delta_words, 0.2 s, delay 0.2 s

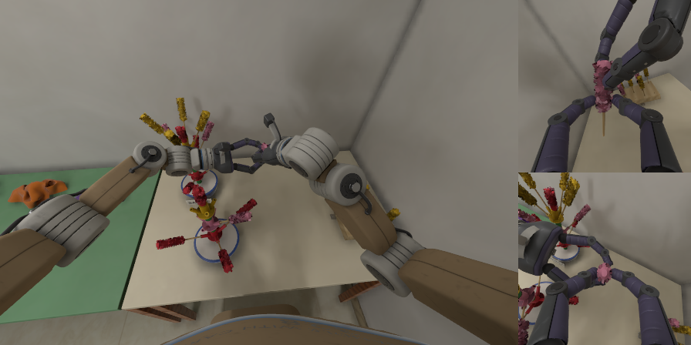R 19 372 411, -29 62 73, 86 -17 48, 14, tips 0 -16 145, 0 15 146. L 9 412 432, 94 17 29, 20 41 -89, 21, tips 0 18 147, 0 -20 147. Base. Head -6 49. Camera 764, 0 75 66, 100 0 0

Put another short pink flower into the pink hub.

R right 0 close 14t500506497i500489496 L right 0 close 18t500491496i500513495 B500500500 E500500
